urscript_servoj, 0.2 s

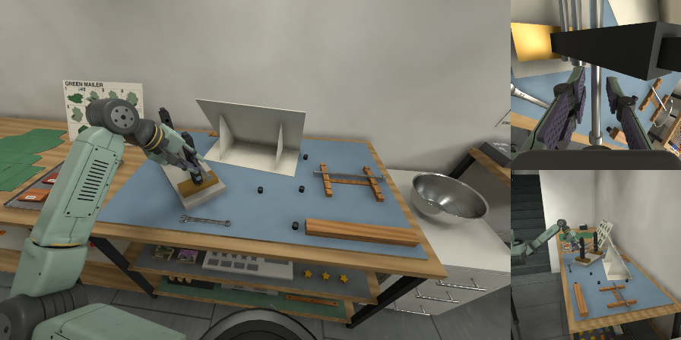R joints -82 76 55 106 82 93 118, 698 204 187, 44 -38 -81, 51 -64 57, 26. Torso joints 603. Base. Camera 240 3 561, 75 3 -66, 3 -100 0
servoj([-1.4397, 1.3339, 0.9668, 1.8423, 1.4329, 1.6289, 2.0590])
rq_move(201)
set_torso([0.603])
set_base([0.000, 0.000, 0.0000])

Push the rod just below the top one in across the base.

servoj([-1.4464, 1.3485, 0.9492, 1.8355, 1.4128, 1.6434, 2.0607])
